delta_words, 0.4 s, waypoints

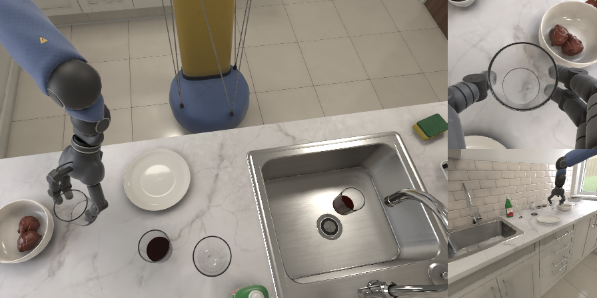R -347 739 193, -34 80 -50, -83 0 56, 68, tips 0 -47 176, 15 45 178, -15 43 178. Camera 1772, 3 90 43, 100 -3 0

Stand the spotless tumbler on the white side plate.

R right 10 up 6 away 6 tipaway 0 close 14t500521496i500482497m500484497
